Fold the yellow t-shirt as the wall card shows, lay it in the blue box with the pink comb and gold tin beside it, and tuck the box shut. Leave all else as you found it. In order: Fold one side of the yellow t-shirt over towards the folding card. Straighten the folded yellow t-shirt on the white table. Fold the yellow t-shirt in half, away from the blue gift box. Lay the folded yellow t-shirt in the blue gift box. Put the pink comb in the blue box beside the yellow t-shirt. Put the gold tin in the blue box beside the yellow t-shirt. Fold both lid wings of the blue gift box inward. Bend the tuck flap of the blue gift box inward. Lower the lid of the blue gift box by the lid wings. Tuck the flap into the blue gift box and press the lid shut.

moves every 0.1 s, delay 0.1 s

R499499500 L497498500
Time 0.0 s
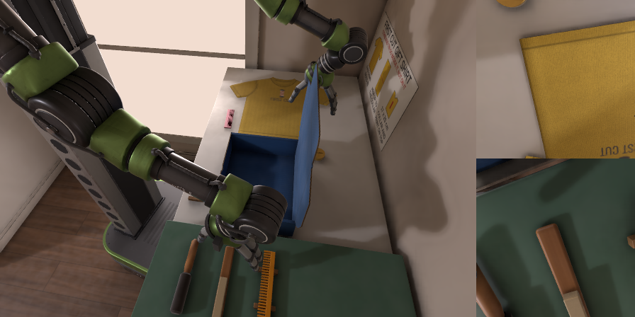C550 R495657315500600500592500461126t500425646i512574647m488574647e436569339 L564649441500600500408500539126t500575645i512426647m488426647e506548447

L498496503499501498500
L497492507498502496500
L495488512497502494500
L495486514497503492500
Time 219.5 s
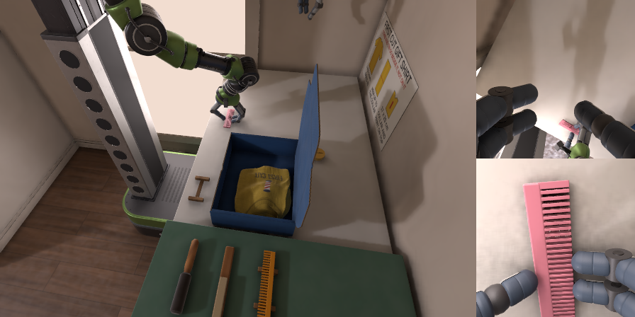C550 R489682458500600500599500488023t500478630i512518631m488518631e439578429 L560599507486599500535505407030t500524646i512477647m488478646e479568526

Rt500503498i500498498m500499499
Ri500499498
Rt500504499i500498499m500498499
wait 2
R499496500i500497499
R499492500
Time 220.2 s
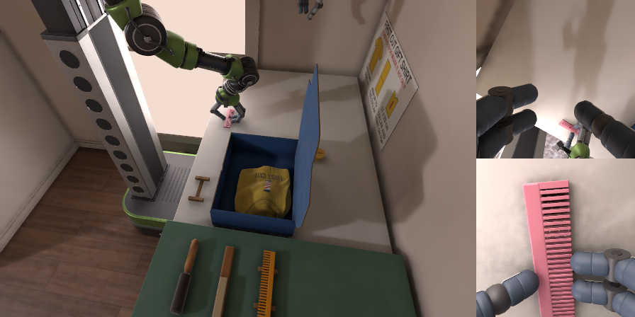C550 R489682458500600500599500488022t500480629i512519630m488518630e439578429 L560599507486599500535505407030t500524646i512477647m488478646e479568526

R499489500
R498488499t500502499i500498499m500498499
R499487499i500498500m500498500
R499488500t500501501i500498501m500498501
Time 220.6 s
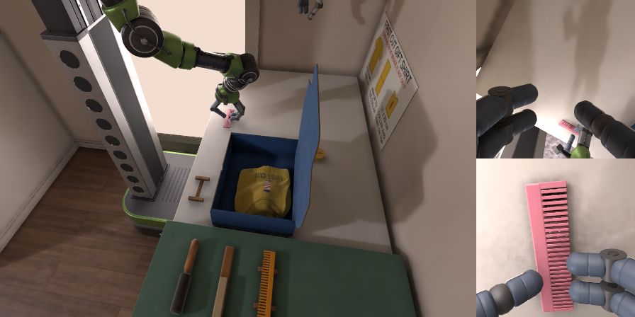C550 R489678458500600500599500488016t500483628i512516629m488516629e436579428 L560599507486599500535505407030t500524646i512477647m488478646e479568526

R499491500t500503502i500497501m500497501
Ri500496501m500496501
Rt500504501i500495501m500495501
Rt500505500i500495500m500495500
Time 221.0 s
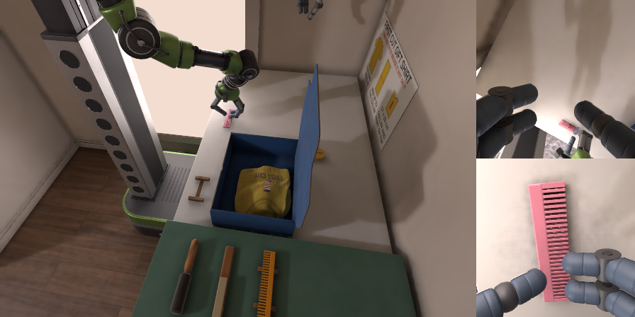C550 R489676458500600500599500488010t500485629i512513631m488513631e435580428 L560599507486599500535505407030t500524646i512477647m488478646e479568526

Rt500505500i500495500m500495500
Rt500505500i500495500m500495500
R499499500500501500500t500498500i500503500m500503500
R499498500500504500500
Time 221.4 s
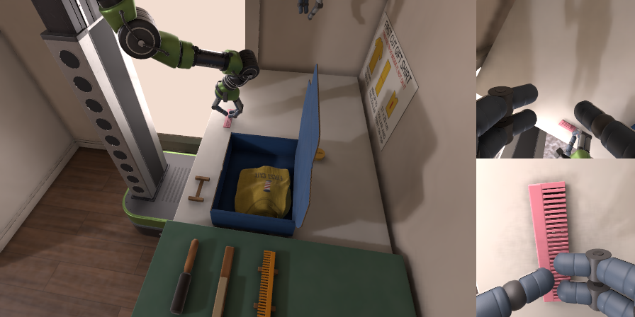C550 R489676458500600500599500488000t500491630i512507631m488507631e435580428 L560599507486599500535505407030t500524646i512477647m488478646e479568526

R499496500500508500500t500496500
R499496500500511500500t500496500i500505500m500504500
R499495501500512500500t500496500i500505500m500505500
R499495501500513500500t500495500i500505500m500505500
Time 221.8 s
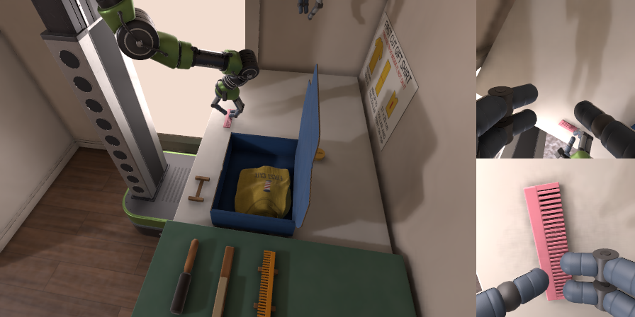C550 R489675458500600500598500479010t500486630i512513631m488513631e434580427 L560599507486599500535505407030t500524646i512477647m488478646e479568526

R498494501500514500500t500496500i500504500m500504500
R498494501500516500500t500495500i500505500m500505500
R499494501501516500500t500496500m500504500
R499495501501517499500t500495500i500506500m500506500
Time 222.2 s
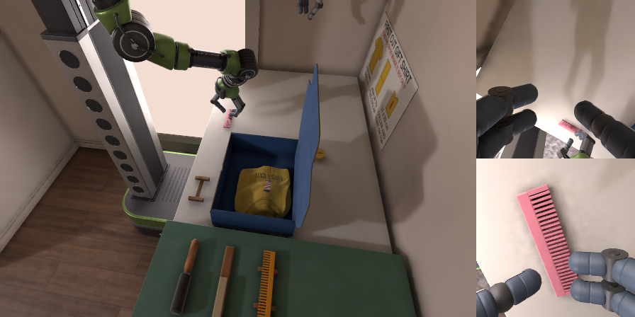C550 R489673458500600500592500460022t500480630i512519631m488519631e431581425 L560599507486599500535505407030t500524646i512477647m488478646e479568526

R499496501500518500500t500496500
R499497501500519500500t500494500i500506500m500506500
R499498501500519500500t500496500
R499499501500519499500t500493500i500507500m500507500
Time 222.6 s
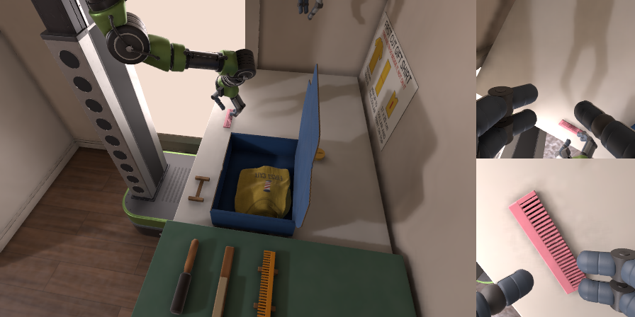C550 R489672459500600500581500442034t500474630i512525631m488525631e428582424 L560599507486599500535505407030t500524646i512477647m488478646e479568526

R498499501500519500500t500496500i500504500m500504500
R499499501500520500500t500493502i500507502m500507502
R499499501500520500500t500496500i500504500m500504500
R499499501500521499500t500493506i500508506m500508506
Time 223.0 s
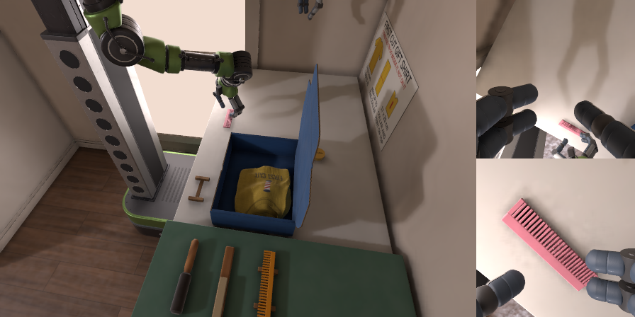C550 R489672459500600500568500427046t500468631i512531632m488531632e425582423 L560599507486599500535505407030t500524646i512477647m488478646e479568526

R499499501500521499500t500494507i500506507m500506507
R499499501500520499500t500496509i500504508m500504508
R499499501500520500500t500496505i500503505m500503505
R499499501500520500500t500496507i500503507m500503507
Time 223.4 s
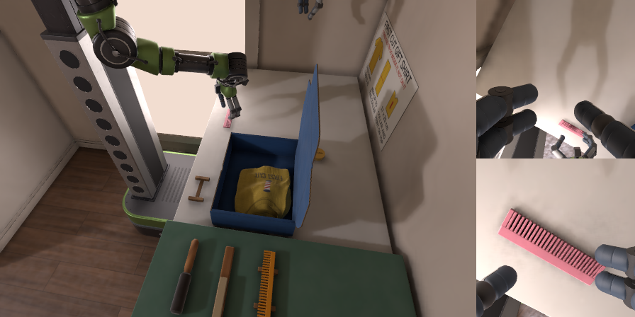C550 R489671460500600499546499411061t500460640i512538640m488538640e420583421 L560599507486599500535505407030t500524646i512477647m488478646e479568526

R499499500500520500500t500495505i500505506m500505506
R499500500500519499500t500492505i500508505m500508505
R499499500500518499500t500495502i500505502m500505502
R499499501500517499500t500493501i500506501m500506501
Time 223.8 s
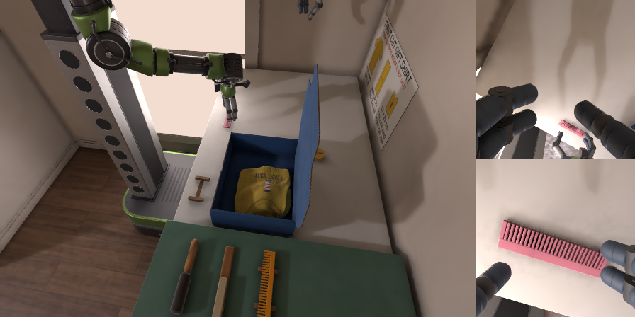C550 R489671460500600499527499404075t500453645i512546646m488546646e417583420 L560599507486599500535505407030t500524646i512477647m488478646e479568526

R499499501500517500500t500497500i500503500m500503500
R499499501500516500500t500494500i500506500m500506500
R499500500500515500500i500505500m500505500
R499500500500514500500t500495500i500506500m500506500
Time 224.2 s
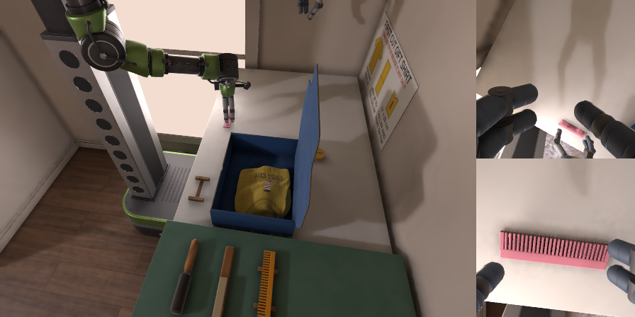C550 R489671460500600499506499400088t500447646i512552647m488552647e413583419 L560599507486599500535505407030t500524646i512477647m488478646e479568526

R499500500500514499500t500496500i500505500m500505500
R499499500500513499500t500496500i500504500m500504500
R499499500501511499500
R499499500501507500500
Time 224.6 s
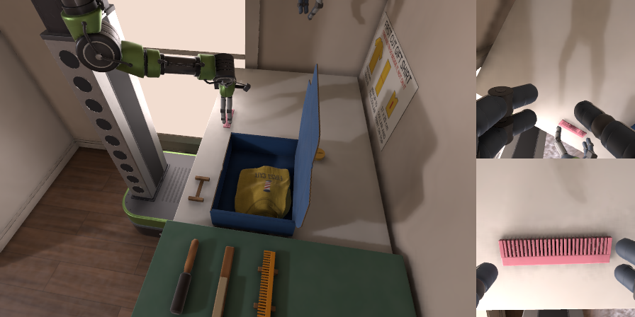C550 R489671460500600499490499400097t500442646i512557647m488557647e411583418 L560599507486599500535505407030t500524646i512477647m488478646e479568526

hold
R499500500500501500500
hold
hold
hold
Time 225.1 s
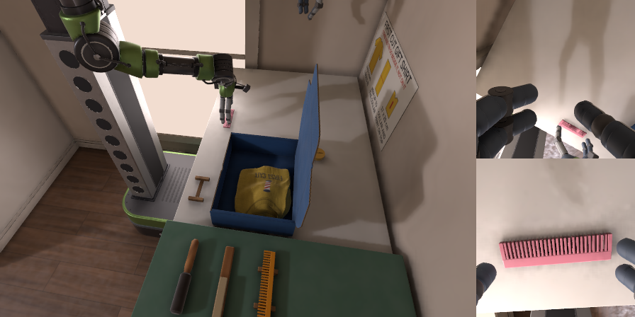C550 R489671460500600500487500401098t500441646i512557647m488557647e410583418 L560599507486599500535505407030t500524646i512477647m488478646e479568526

Rt500498500i500502500m500502500
Rt500494500i500506500m500506500
Rt500489501i500512500m500512500
Rt500490501i500514500m500511500
Rt500489499i500511499m500511499
Rt500493499
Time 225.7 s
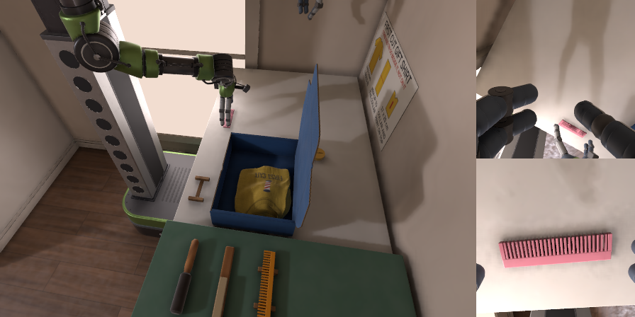C550 R489671460500600500487500401122t500430646i512571647m488569647e410583418 L560599507486599500535505407030t500524646i512477647m488478646e479568526

hold
Rm500501500
Rt500501500i500499500m500498500
R500501500t500502500
R500504500t500501500
R500507500t500503501i500497501m500498501
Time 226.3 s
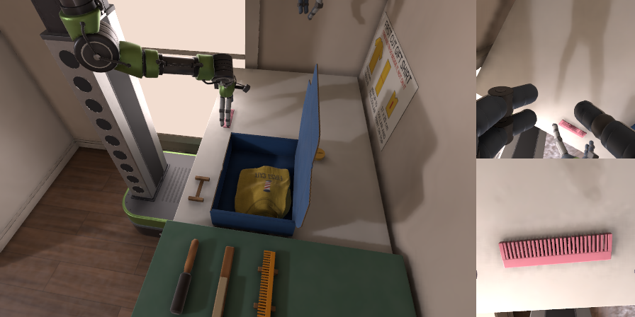C550 R489672460500600500487500401126t500426645i512573646m488572646e411583418 L560599507486599500535505407030t500524646i512477647m488478646e479568526

R500509500t500507503i500494502m500494502
R500509500t500502501i500498501m500498501
R500509501t500505501i500496501m500495501
R500508501t500497499i500502499m500502499
